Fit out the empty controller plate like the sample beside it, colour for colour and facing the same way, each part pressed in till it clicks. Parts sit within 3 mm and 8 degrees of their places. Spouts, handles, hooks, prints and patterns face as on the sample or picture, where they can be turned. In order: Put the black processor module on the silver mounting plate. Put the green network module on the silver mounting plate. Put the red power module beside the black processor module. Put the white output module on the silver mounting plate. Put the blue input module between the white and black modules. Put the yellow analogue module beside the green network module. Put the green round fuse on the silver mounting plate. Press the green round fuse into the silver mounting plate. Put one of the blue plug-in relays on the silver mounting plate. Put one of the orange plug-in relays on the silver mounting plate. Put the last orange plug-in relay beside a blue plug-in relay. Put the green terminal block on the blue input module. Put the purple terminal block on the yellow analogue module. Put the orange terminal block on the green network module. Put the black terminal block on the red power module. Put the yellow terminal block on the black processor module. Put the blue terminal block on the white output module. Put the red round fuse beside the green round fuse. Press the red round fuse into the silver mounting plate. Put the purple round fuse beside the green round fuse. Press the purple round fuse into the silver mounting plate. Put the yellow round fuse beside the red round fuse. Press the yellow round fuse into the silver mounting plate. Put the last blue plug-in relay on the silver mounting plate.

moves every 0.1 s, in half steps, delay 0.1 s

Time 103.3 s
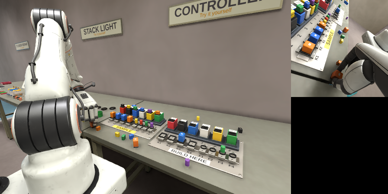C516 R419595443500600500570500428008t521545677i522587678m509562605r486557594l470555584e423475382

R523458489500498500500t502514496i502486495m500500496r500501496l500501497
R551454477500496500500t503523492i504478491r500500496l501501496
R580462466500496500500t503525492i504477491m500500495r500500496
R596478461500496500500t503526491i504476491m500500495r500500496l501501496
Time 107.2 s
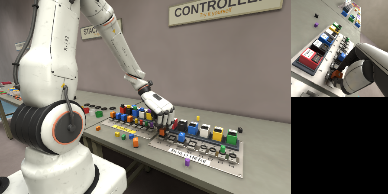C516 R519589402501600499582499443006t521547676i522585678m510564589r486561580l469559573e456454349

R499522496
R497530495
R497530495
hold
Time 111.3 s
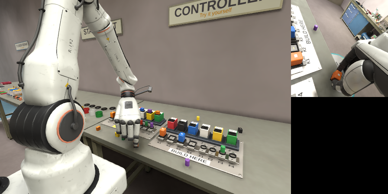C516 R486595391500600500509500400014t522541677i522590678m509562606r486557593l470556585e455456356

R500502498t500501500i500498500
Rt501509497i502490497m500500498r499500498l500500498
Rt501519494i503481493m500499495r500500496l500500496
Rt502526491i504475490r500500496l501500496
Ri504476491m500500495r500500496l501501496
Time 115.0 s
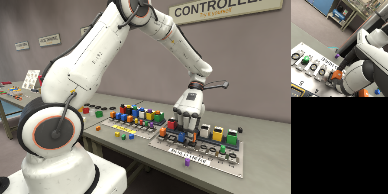C516 R548587382499600500443499418011t521544676i522587678m509564589r486560580l469560572e491472360

R498512500
R499516498
R499518498
R499522498
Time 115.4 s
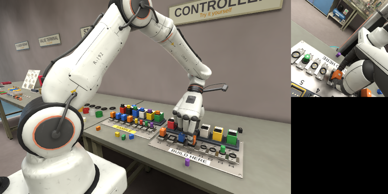C516 R548589383500600500443499418011t521544676i522587678m509564589r486560580l469560572e492473360

R497530497
hold
R497526497
hold
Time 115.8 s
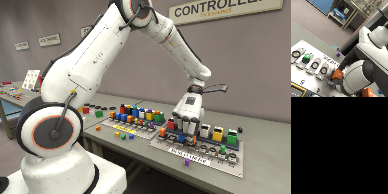C516 R548590383501600500443500418011t521544676i522587677m509564589r486560580l469560572e492473360

hold
R497516497t501513497i502488497
R497508497t500501500i500499500
R497504497t500499500i500501500
R499500498t500499500i500502500
Rt500499500i500502500
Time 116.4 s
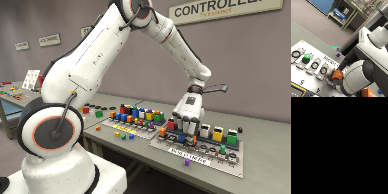C516 R548590382500600500443500418014t521541677i522588677m509564589r486560580l469560572e492473360

R498492500t500499500i500503500
R494472501t500493499i499508500m500498506r500500504l501498504
R485450503500498500500t500492500i499508501m500499506r500498505l500498504
R456450510500494500500t500495500i499506501m500498511r500496506l501497508
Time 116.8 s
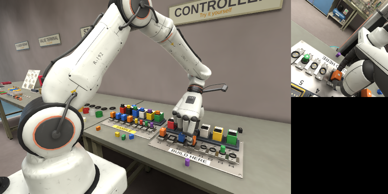C516 R547587383500600500443500418021t521536676i522595677m509563592r486560582l469558575e490470359

R425462521500490500500m500500506r500498507l500499505
R403482528500488500500t500501500i500501500m500501505r500499506l500501504
R396494531500488500500m500500503r500501505l501500502
R394500530500488502500m500500503r500500503l501500502
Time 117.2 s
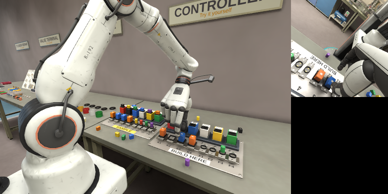C516 R533580387500600500449500414027t521533676i521599678m509562600r486557590l469557581e480464357

R396500531500486502500m500500503r500500503
R396502531500486502500m500500503l500499502
R394506530500488502500m500500503
R396516529501488502500
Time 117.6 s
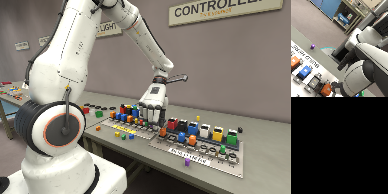C516 R508581395501600500459500409026t521534677i521600678m509562604r486557594l469556584e466459357

R398524531501486502500
R398526529501488502500l501500501
R400526530501488502500
R411524526501488504500
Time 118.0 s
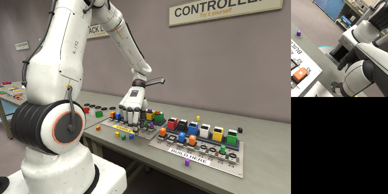C516 R485586401502600500469500405026t521534677i521600678m509562605r486557594l470556585e458459360

R425524523501490504500
R445520516501494502500
R467514509501496502500
R487506503
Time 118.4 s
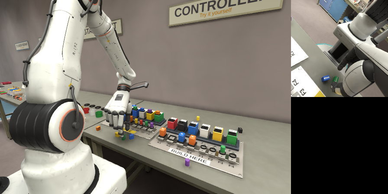C516 R470591406502600499475500403026t521534677i521600678m509562605r486557594l470556585e454460364

hold
hold
hold
hold
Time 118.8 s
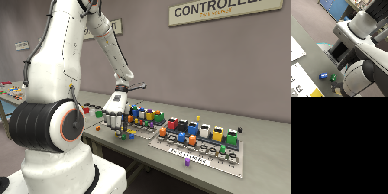C516 R469591406500600500475500403026t521534677i521600678m509562605r486557594l470556585e454460364

hold
R502500499
hold
hold
hold
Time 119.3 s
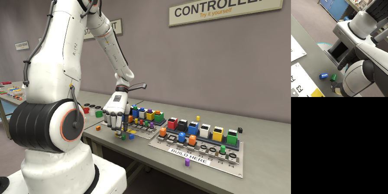C516 R470591406500600500475500403026t521534677i521600678m509562605r486557594l470556585e454460364

R500506500t500505500i500494500
R500514500
R500518498t500504500i500494500
R500518498t500504500i500494500
R500516498i500494500
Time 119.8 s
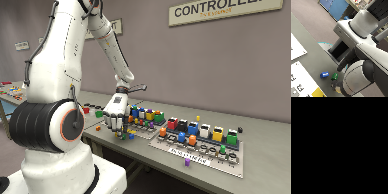C516 R470594406500600500475500403018t521539677i522593678m509562605r486557594l470556585e455461367

R502510499t500504500i500494500
R502506499t500504500i501494500
R500502498t500504500i501494500
Rt500504500i501494500
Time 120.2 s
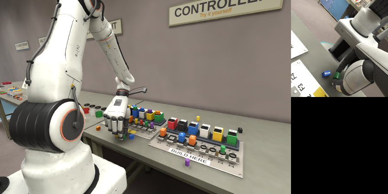C516 R470597407500600500475500403009t521543677i522586679m509562605r486557594l470556585e455462368

Rt500504499i500494498r500500499
R500500498t501514496i502486495m500500496r500500496l500500497
Rt502524492i504477491m500499495l501500496
Rt502526491i504476490m500500495r500500496
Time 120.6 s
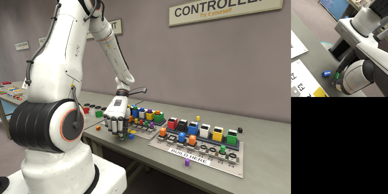C516 R470597406500600500475500403007t521545677i522583678m509562603r486557592l470556583e455462368

R500496498t502526491i504474490m500500495r500500496l501501496
R505476497500498500500m500500496r500500496
R515456497500494500500t503526492m500500496r500501496l500501497
R539450499502484500500m500500496r500501496l500501497
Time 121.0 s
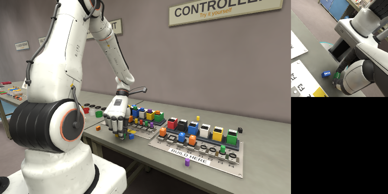C516 R470595406500600500476500403006t521546676i522583678m509562598r486557587l470557579e455461367

R564456497500474500500m500500496r499501496l500501497
R583464497498468500500m500500496r499501496l500501497
R589472497498466500500m500500496l500501497
R591478497499464498500
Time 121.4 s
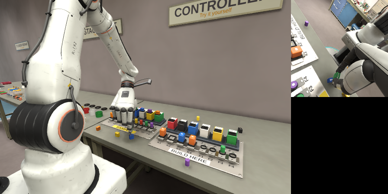C516 R482585406499600500493500400006t521546676i522583678m509562593r486558582l469558575e456459361

R589478497499464498500m500501497r500502498
R589478497499464498500
R589480497499464496500
R589482497499464496500r499502499
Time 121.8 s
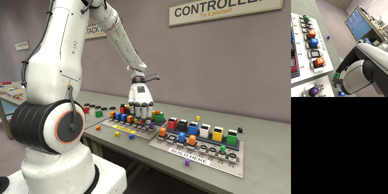C516 R502581406498600499520500402006t521546676i522583678m510563589r486559580l469559573e459458359

R591484497499464496500
R591486497499464498500
R589488497500464498500
R590488495501464496500
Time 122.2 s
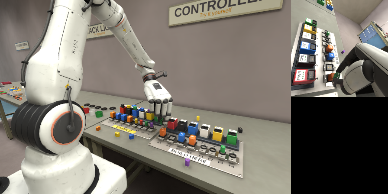C516 R521577405499600498545499411006t521546676i522583678m510564589r485561579l469559573e462458357

R592490495501464496500
R589494497499464496500
R587498496499464496500
R577500498501470496500
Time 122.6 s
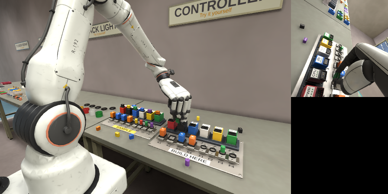C516 R543576404499600498570499428006t521546676i522583678m510564589r485561579l469559573e466458354

R563502496501474496500
R544506498501482496500
R527506498501488496500
R513504499
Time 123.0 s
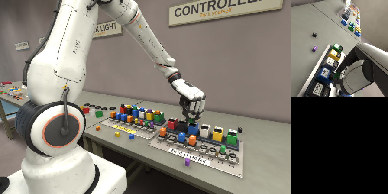C516 R555577404500600498581499441006t521546676i522583678m510564589r485561579l469559573e469459354

hold
hold
hold
R498502500498498500500
